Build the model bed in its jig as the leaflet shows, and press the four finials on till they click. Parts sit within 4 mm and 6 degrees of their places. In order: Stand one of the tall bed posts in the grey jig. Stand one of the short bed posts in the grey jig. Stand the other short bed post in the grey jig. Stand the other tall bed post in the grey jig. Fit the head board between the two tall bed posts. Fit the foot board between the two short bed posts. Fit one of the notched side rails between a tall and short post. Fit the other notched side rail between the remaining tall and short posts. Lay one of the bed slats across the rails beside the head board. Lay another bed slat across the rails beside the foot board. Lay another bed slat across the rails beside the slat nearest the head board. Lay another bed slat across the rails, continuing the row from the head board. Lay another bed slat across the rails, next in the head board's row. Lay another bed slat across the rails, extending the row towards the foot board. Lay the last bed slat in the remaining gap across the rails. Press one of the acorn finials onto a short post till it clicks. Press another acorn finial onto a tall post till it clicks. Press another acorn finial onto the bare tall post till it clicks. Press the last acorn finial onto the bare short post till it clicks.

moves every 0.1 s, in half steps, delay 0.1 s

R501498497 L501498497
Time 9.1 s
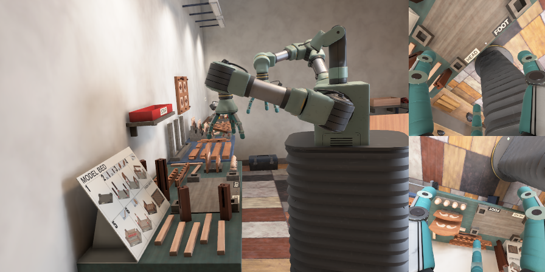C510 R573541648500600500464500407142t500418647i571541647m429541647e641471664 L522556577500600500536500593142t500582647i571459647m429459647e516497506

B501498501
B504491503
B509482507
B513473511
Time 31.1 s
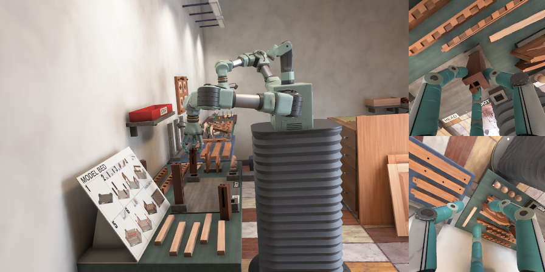C510 R528541731500600500488500401052t500466647i529517647m471517647e590471763 L479584636491599510512491599033t500522646i523487646m478487646e505516563

hold
hold
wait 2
L502498495t500495498i484505494m516504494
hold
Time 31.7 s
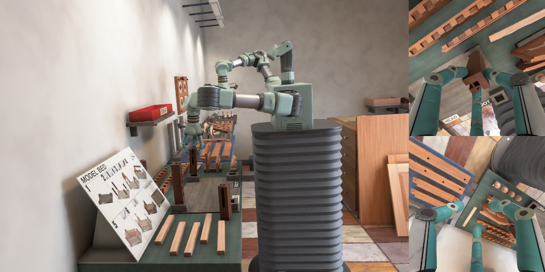C510 R528541731500600500488500401052t500466647i529517647m471517647e590471763 L480584637491599511512490599033t500522646i523487646m478487646e505516563

L502498495
Li485504494m515504494
hold
Li484504494
Lm516504494
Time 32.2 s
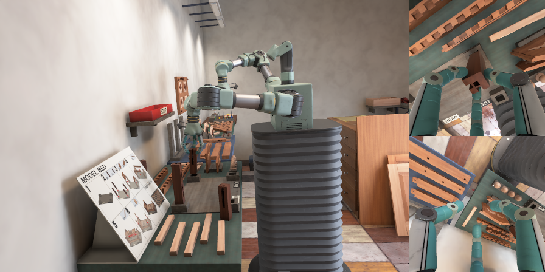C510 R528541731500600500488500401052t500466647i529517647m471517647e590471763 L480584636491599511512490599033t500522646i523486646m478487646e505516563

L503500496t500496498
L503504496499498503500m515503494
L503508496
L503510496
L503510496t500496499
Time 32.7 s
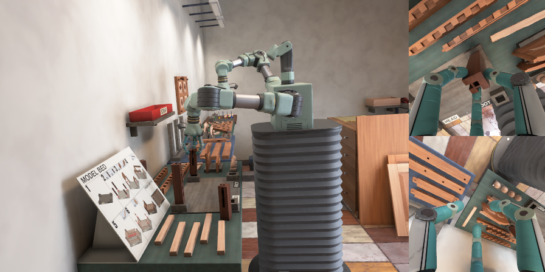C510 R528541731500600500488500401052t500466647i529517647m471517647e590471763 L480585636490599510511491599034t500522645i523486646m478487646e505516563

L504506496m516503494
L505502493
L508500489
L508500489m515503494
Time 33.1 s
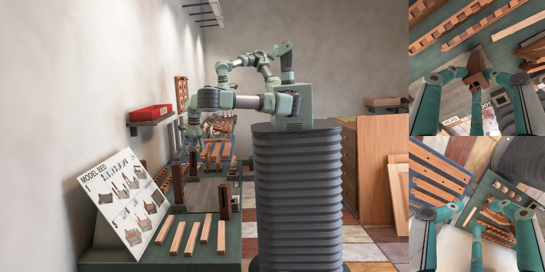C510 R528541731500600500488500401052t500466647i529517647m471517647e590471763 L480587635490599510511491599034t500522646i523486646m478487646e505517562

hold
L502502499497500499500m516503494
L499504503496500496500
L496506506493500495500
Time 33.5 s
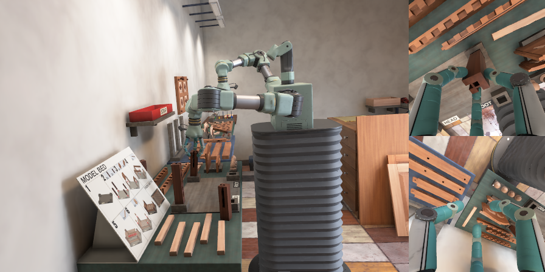C510 R528541731500600500488500401052t500466647i529517647m471517647e590471763 L481587634490599510511491599034t500522646i523486646m478487646e506518561

L495504507493500495500
L495504509493500495500
L495504507493500495500
L495504507493500495500
